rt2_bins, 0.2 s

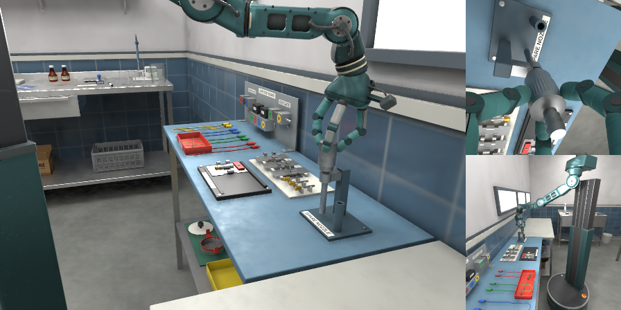R 387 -466 187, -18 20 -96, -65 70 27, 35, tips 0 -23 151, 25 15 153, -22 13 152. Base. Camera -304 -742 406, 74 59 -32, 62 -79 0

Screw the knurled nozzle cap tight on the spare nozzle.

0 128 128 134 129 128 127 186 128 124 128 130 129 128 124 131 128 128 128 128
